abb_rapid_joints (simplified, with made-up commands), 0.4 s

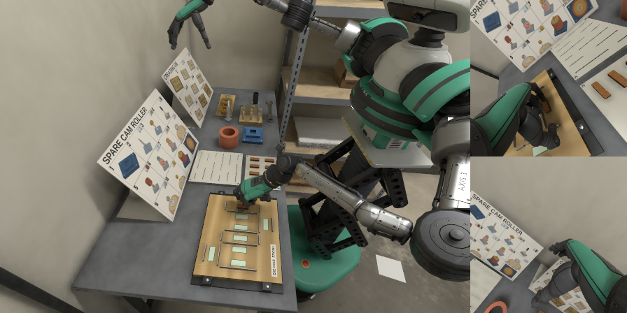R joints 106 24 -77 55 -107 82 -150, 655 -159 432, -3 1 -100, 100 0 -3, 96, tips 15 -12 123, 21 106 124, 4 106 125, -13 107 122, -28 104 102. L joints 51 60 -76 117 34 -62 62, 433 186 46, -9 1 -100, -99 8 9, 31, tips 16 -15 108, 16 -79 108, 6 -44 74, -10 -40 66, -22 -39 59. Torso joints 364. Base. Camera 506 624 657, -1 -73 -68, -100 -1 3
T_ROB_R: MoveAbsJ [106.1,24.0,-77.4,54.8,-107.1,82.0,-150.0], v10, fine, tool0;
T_ROB_R: g_MoveTo 96.0;
T_ROB_R: Set_thumb [15.0,-12.0,123.1];
T_ROB_R: Set_index [21.1,105.6,124.2];
T_ROB_R: Set_middle [3.9,106.3,125.3];
T_ROB_R: Set_ring [-12.5,106.7,121.6];
T_ROB_R: Set_little [-28.2,104.4,102.2];
T_ROB_L: MoveAbsJ [51.0,60.3,-76.3,117.1,34.2,-62.2,62.0], v10, fine, tool0;
T_ROB_L: g_MoveTo 31.3;
T_ROB_L: Set_thumb [16.0,-15.1,107.6];
T_ROB_L: Set_index [16.0,-79.2,107.6];
T_ROB_L: Set_middle [6.2,-43.5,74.0];
T_ROB_L: Set_ring [-10.2,-40.3,65.9];
T_ROB_L: Set_little [-21.7,-38.8,59.4];
Set_torso [363.6];
Set_base [0.0,0.0,0.0];

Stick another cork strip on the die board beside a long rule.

T_ROB_L: MoveAbsJ [48.5,50.7,-79.4,124.2,21.4,-74.2,73.9], v300, fine, tool0;
T_ROB_L: g_MoveTo 31.2;
T_ROB_L: Set_thumb [16.0,-15.0,107.6];
T_ROB_L: Set_index [15.9,-78.6,108.1];
T_ROB_L: Set_middle [6.2,-43.1,73.9];
T_ROB_L: Set_little [-21.4,-38.7,59.5];
Set_base [0.0,-0.2,0.0];
